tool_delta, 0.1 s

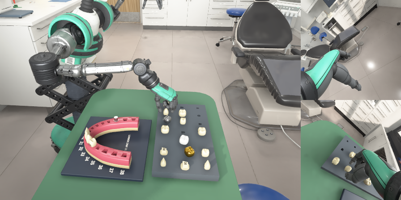R 63 535 741, -1 100 -1, 100 1 -9, 19, tips 14 23 125, 15 71 125, 6 43 74, -10 40 66, -22 39 59. L 8 306 1630, 0 100 0, -99 0 11, 96, tips 15 12 123, 21 -106 124, 4 -106 125, -13 -107 122, -28 -104 102. Base. Camera 584, 0 55 84, 100 1 0

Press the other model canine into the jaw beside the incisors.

R501500501500500500501t500500500i500499500m500500500r500500500l500499500 L500500500
